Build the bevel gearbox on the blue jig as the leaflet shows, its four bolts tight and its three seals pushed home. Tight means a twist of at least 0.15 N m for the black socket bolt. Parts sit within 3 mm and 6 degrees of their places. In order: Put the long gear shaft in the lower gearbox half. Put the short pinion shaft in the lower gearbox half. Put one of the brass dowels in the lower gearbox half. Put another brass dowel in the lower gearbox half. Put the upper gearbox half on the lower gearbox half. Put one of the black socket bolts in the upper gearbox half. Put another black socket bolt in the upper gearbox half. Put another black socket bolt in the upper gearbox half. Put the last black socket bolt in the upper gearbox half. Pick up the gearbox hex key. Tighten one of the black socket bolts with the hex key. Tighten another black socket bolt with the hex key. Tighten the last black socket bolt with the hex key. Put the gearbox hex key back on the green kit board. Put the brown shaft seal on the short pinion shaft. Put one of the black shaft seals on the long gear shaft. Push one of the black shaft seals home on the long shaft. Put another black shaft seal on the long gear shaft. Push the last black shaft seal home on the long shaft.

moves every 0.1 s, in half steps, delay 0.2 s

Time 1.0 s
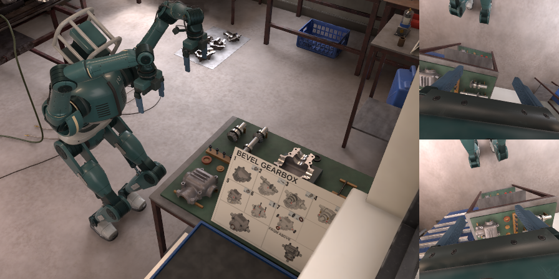C544 R443749561501600500556499583110e370710549 L483745624500600500556500583110e451717686

hold
R500496500 L500496500
R500488500e500488500 L500488500e500488500
R500476500e500474500 L500476500e500474500
R500464500e500462500 L500464500e500462500
R500454500e500458500 L500454500e500458498
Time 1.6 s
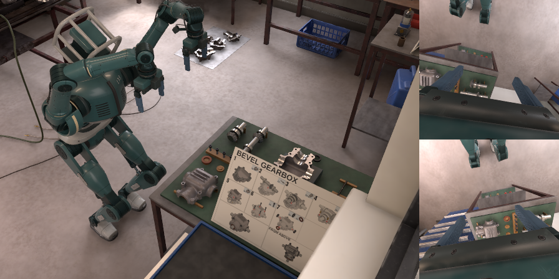C544 R443747561501600500556499583110e370709549 L483743624500600500556500583110e451717685

R500444500e504456503 L500444500e499454496
R500450500e502458500 L500450500e498454498
R500456500e500456500 L500456500e498456500
R500460500e500458500 L500460500e500458500
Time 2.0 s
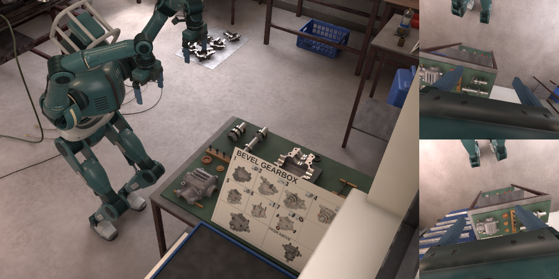C544 R443736561501600500556499583110e370701549 L483732624500600500556500583110e451708685

R500458500e500458500 L500458500e500458500
R500460500e500458500 L500460500e500458500
R500460500e500458500 L500460500e500458500
R500458500e500458500 L500458500e500458500
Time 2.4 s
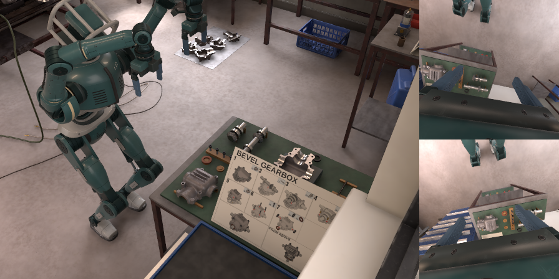C544 R443728561501600500556499583110e370692549 L483724624500600500556500583110e451699685

R500458500e500458500 L500456500e500458500
R500458500e500458500 L500458500e502458500
R500458500e500458500 L500458500e502458500
R500458500e500458500 L500460500e500458500
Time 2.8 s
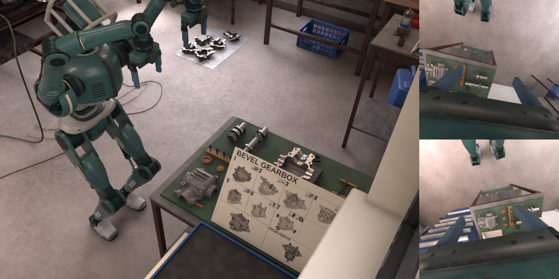C544 R443719561501600500556499583110e370683549 L483715624500600500556500583110e451690685

R500460500e500458500 L500460500e500458500
R500460500e500458500 L500460500e500458500
R500464500e498458498 L500462500e502460502
R500472500e497460495 L500472500e503464507
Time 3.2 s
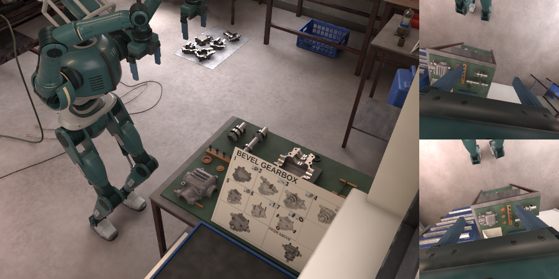C544 R443710561501600500556499583110e370674549 L483706624500600500556500583110e451681685

R500486500e498476498 L500486500e501478504
hold
hold
hold
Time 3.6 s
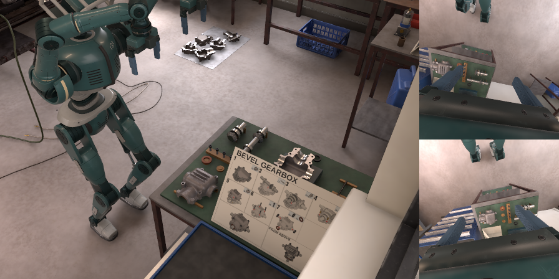C544 R443705561501600501556499583110e370666549 L483701624500600500556500583110e451674686

hold
R498502498500504500460
R488522487500530500460e487504475
R476542477500558500460e475510450
R471554470500572500460e471516439
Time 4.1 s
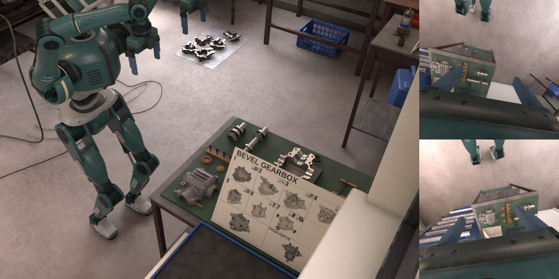C544 R443705561501600500557499582106e370666549 L483701624500600500556500583110e451674686

R471554470500574500462e473522440
R470554474500574500500e474524444
R470554474500574500500e473522450
R471554472500572500500e474520458 L500500500
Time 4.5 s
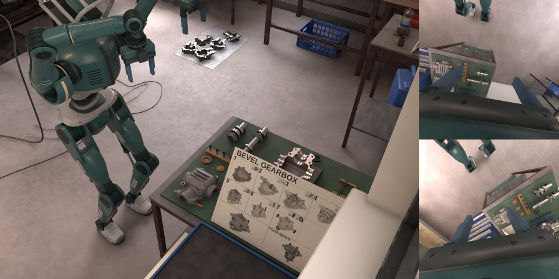C544 R438716555501600500588499547070e365670538 L483701623500600500556500583110e451674686

R471554470500574500500e474522458
R471554472500574500500e476526459
R471554472500574500500e474522464
R471554472500574500500e474522468
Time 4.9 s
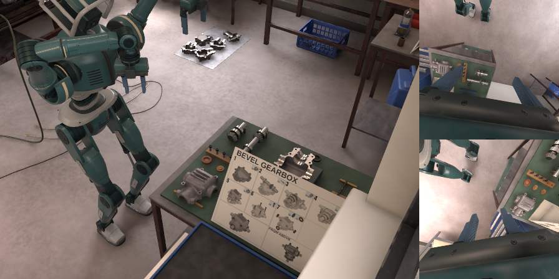C544 R431727549501600500600499496050e359674528 L483701624500600500556500583110e451674686

R473552472500572500500e476524469
R471554472500574500500e477532463
R471554472500574500500e477536463
R471554472500572500500e476534467
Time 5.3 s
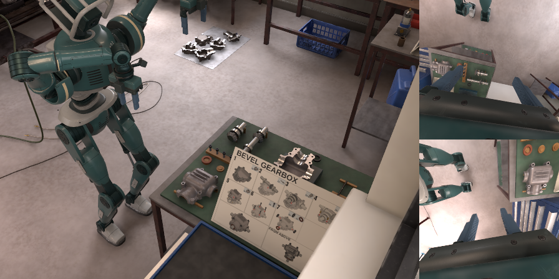C544 R425739543501600500584500445050e354679520 L483701624500600500556500583110e451674686

R471554472500572500500e475534471
R471554472500574500500e475536471
R471554472500574500500e476542469
R473554472500574500500e476546467
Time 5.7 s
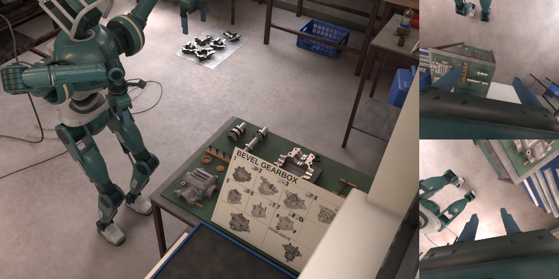C544 R419751537501600501544500410050e348687513 L483701624500600500556500583110e451674686

R473554472498574500500e476548469
R471552472498574500500e475552473
R471554472500574500500e472556474
R471554472500574500500e472552478
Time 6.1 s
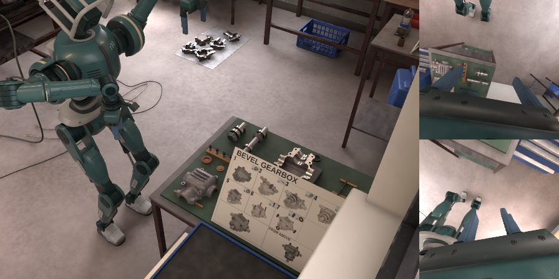C544 R413762531501600500491500400050e343696506 L483701624500600500556500583110e451674686

R471554472500572500500e471550482
R471554472500574500500e470548486
R471554472500574500500e470550488
R471554472500574500500e469552490
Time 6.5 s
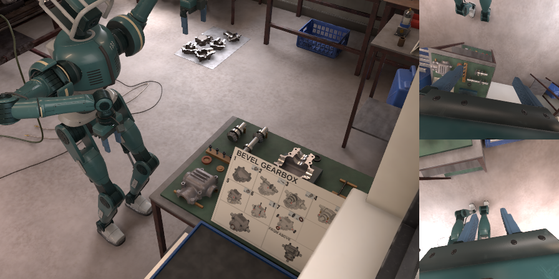C544 R407774526500600500442500419050e337707501 L483701624500600500556500583110e451674686

R474552475500568500500e471540494
R483532482500544500500
hold
R500500500
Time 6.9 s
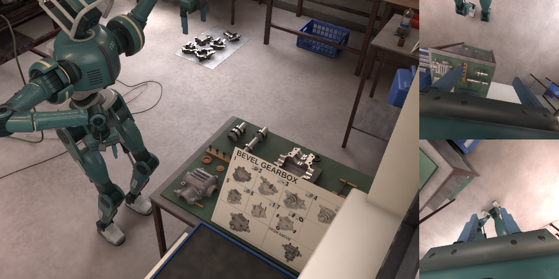C544 R401785520500600501409500459050e330717499 L483701624500600500556500583110e451674686

hold
hold
hold
L492496521502486492460
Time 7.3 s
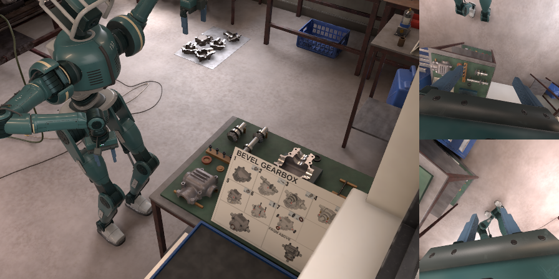C544 R400787519500600500406500466050e329718499 L483701624500600500556500583110e451674686

L483492544503472484460
L479488563501462484460
L483490574497458485460
L488492583490454488460
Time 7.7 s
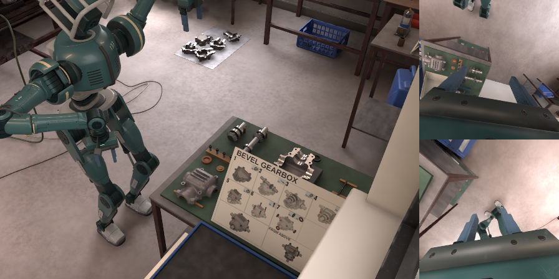C544 R400787519500600501406500466050e329718499 L481700629507600502544495589090e448673690

L488494591486450489460
L484496601479448492460
L482500604473448495463e457558606
L479506608464448497500e458582608
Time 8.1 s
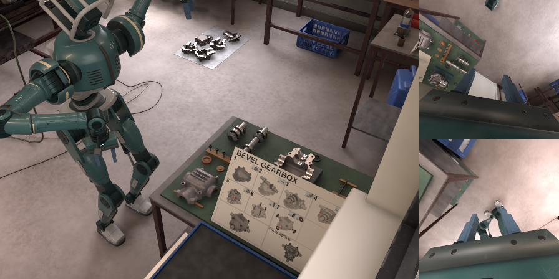C544 R400787519500600501406500466050e329718499 L478699647516599498511501599054e441676707

L478510602460450498500
L482514580463460501500
L488514553473474503500
L490514539477480502500
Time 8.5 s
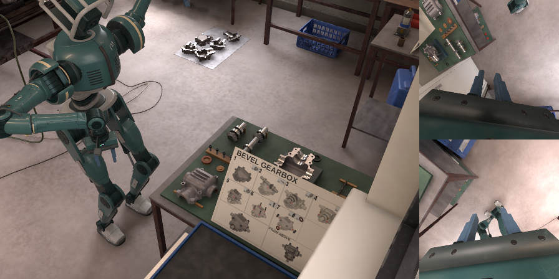C544 R400787519500600501406501466050e329718499 L473700669523595478475528593022e434694729

L488512538477480502500e510572524
L488514538477480502500e495564524
L491514533479484502500e490554518
L493514525481488502500e493554515
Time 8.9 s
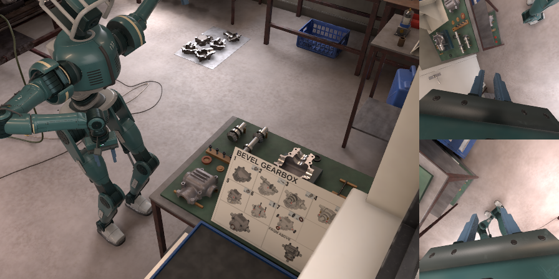C544 R400787519500600501406501466050e329718499 L471703678526590464461544581022e436712737

L494514521481488502500e487546514
L492514521481488502500e468536518
L491514523481488502500e444528524
L493516523479488504500e426526526
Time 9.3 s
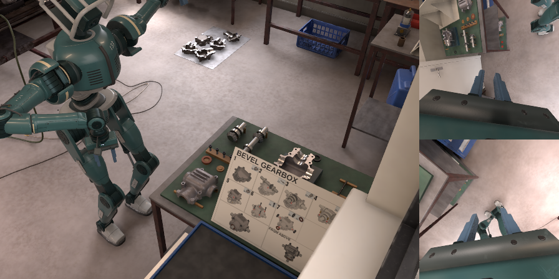C544 R400787519500600501406501466050e329718499 L470706683529584454453554570022e435724740

L493528525466486508500e386532529
Re500502500 L494544531449482510500e365558522
L497554528436482514500e376584508
L502560513429488519500
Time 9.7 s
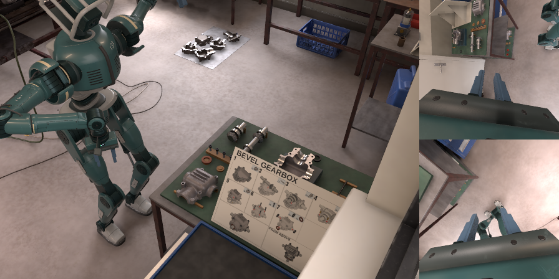C544 R400787519500600501406500466050e329718499 L468712688531574440444565552022e418730746

L513562486430498525500
L524564462431510527500
L532556433441524529500
L536544409453536530500
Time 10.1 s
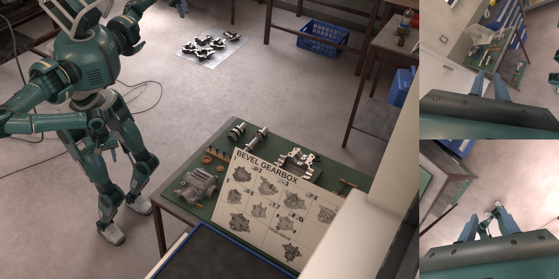C544 R400787519500600501406501466050e329718499 L469724688527540412432572512022e398748745

L536532391470544527500
L529520381486548520500
L518510408498536512500
L507504456501516504500
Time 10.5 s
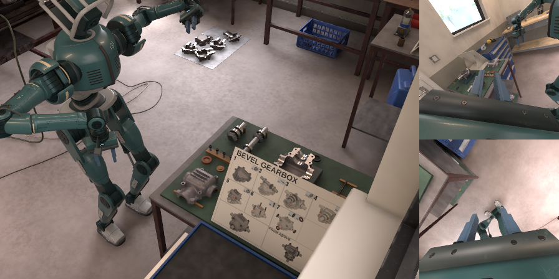C544 R400787519500600500406500466050e329718499 L477732668495514401421561512022e409754744

hold
L500500502500500500500
hold
hold
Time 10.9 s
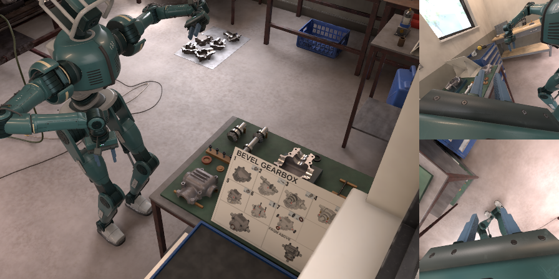C544 R400787519500600500406500466050e329718499 L478733660483513402422558521022e423749743

L502500470506512499500
L506498426512530500500
L507496391520540500500
L504496385527542495500
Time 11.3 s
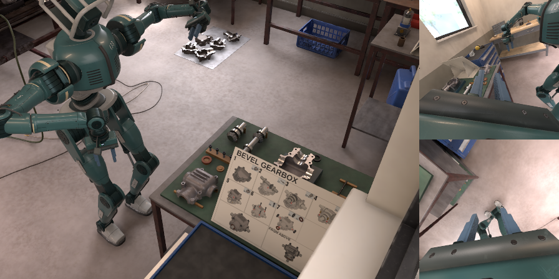C544 R400786519500600500406500466050e329718499 L479733656477515404423558528022e425748743

L497494391533538490500
L492492395538534485500
L489490400541530479500e595424400
L488488404541526476500
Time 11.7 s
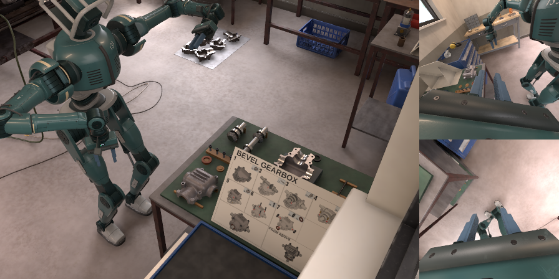C544 R400787519500600500406500466050e329718499 L479732632452536420438551560022e452733731

L485488409543522470500
L482488413543520468500
L482486415544518464500e528412377
L482486417545514460500e509406371
